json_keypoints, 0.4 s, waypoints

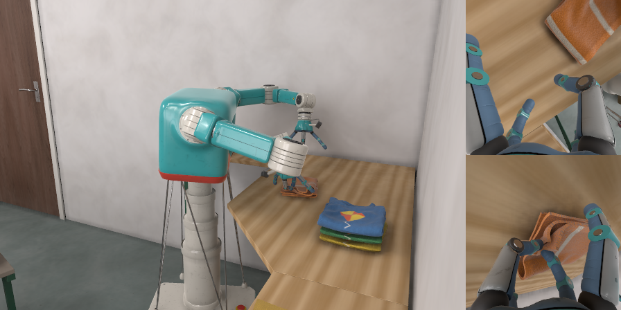R 369 -66 38, 25 39 -89, 47 75 46, 0, tips 0 -8 121, 75 0 122, 0 4 119, -84 0 118. L 431 192 119, -3 -25 -97, -13 -96 26, 44, tips 0 29 123, 96 0 109, 0 -28 123, -92 0 112. Base. Camera 240 -1456 564, -7 96 -28, 100 7 0
{"right": {"points": [338.4, -112.6, 144.2, 364.1, -73.4, 33.3, 373.4, -58.4, 42.6], "thumb": [0.0, -8.4, 121.2], "index": [74.9, 0.0, 121.5], "middle": [0.0, 4.1, 119.0], "ring": [-83.8, 0.0, 118.3]}, "left": {"points": [435.4, 222.7, 234.6, 427.2, 161.5, 126.9, 435.4, 223.0, 110.4], "thumb": [0.0, 29.2, 123.2], "index": [96.0, 0.0, 108.5], "middle": [0.0, -28.4, 123.2], "ring": [-92.0, 0.0, 112.2]}, "base": [0.0, 0.0, 0.000]}

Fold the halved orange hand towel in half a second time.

{"right": {"points": [341.6, -107.1, 176.2, 366.2, -67.4, 65.2, 375.2, -52.1, 74.5], "thumb": [0.0, 13.5, 104.2], "index": [75.7, 0.0, 121.6], "middle": [0.0, -22.8, 95.0], "ring": [-85.1, 0.0, 117.8]}, "left": {"points": [435.3, 222.7, 234.7, 427.2, 161.5, 126.9, 435.3, 223.1, 110.4], "thumb": [0.0, 29.3, 123.2], "index": [96.2, 0.0, 108.3], "middle": [0.0, -28.0, 123.1], "ring": [-95.7, 0.0, 108.7]}}
